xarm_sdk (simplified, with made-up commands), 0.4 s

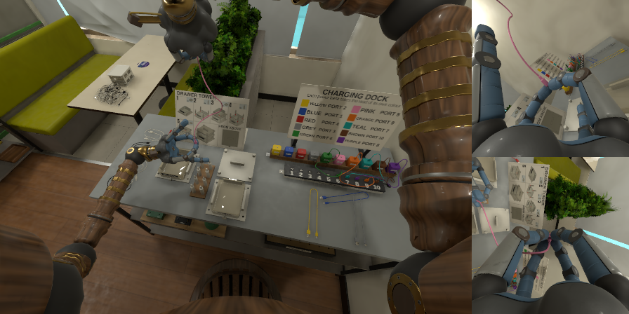R 683 115 630, 69 3 -72, 54 -70 48, 10, tips 0 -17 179, 14 0 179, 1 12 180, -16 -2 179. L 614 161 278, 8 -98 18, -100 -8 2, 0, tips 0 8 162, 129 0 171, 0 -9 163, -115 0 177. Base. Head 0 54. Camera 111 4 887, 58 0 -81, 0 -100 0
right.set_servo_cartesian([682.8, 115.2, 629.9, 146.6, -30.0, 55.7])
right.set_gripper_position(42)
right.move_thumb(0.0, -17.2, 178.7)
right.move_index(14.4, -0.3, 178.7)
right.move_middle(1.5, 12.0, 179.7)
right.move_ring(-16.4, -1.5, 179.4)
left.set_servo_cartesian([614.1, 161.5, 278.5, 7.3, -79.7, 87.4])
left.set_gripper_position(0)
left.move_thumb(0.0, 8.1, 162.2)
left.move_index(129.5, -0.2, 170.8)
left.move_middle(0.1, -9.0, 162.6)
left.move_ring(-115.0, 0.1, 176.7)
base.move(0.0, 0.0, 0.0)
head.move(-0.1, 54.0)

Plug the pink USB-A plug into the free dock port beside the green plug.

right.set_servo_cartesian([683.0, 15.4, 551.3, 153.1, -30.1, 51.3])
right.set_gripper_position(2)
right.move_thumb(0.0, -12.3, 176.7)
right.move_index(9.4, -2.3, 175.7)
right.move_middle(0.4, 7.4, 177.5)
right.move_ring(-8.4, -1.5, 175.4)
left.set_servo_cartesian([601.1, 77.9, 278.6, 5.2, -81.6, 87.7])
left.set_gripper_position(1)
left.move_thumb(0.0, 3.7, 159.0)
left.move_index(128.5, -0.2, 170.8)
left.move_middle(0.1, -1.0, 156.6)
left.move_ring(-115.1, 0.1, 176.6)
base.move(0.0, -0.1, 0.0)
